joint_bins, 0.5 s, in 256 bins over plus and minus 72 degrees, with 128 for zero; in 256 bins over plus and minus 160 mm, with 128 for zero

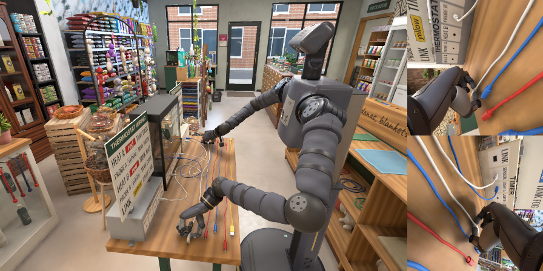R joints 33 57 -67 107 1 -76 47, 500 -382 881, 4 -62 -79, 100 6 1, 0, tips 18 35 105, 18 58 107, 6 43 72, -10 40 64, -21 39 57. L joints 33 57 -66 106 2 -76 48, 500 394 880, 2 62 -79, -100 3 -1, 1, tips 18 -35 105, 19 -58 107, 7 -43 71, -10 -40 64, -21 -40 57. Torso joints 800. Base. Camera 388 901 1526, 10 -91 -41, -99 -11 0

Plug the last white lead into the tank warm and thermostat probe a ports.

130 129 130 133 131 123 126 1 128 128 129 128 128 129 128 128 124 128 128 125 128 128 126 130 129 130 134 131 123 126 2 128 127 128 129 129 128 128 128 124 128 128 125 127 127 126 128 128 128 128
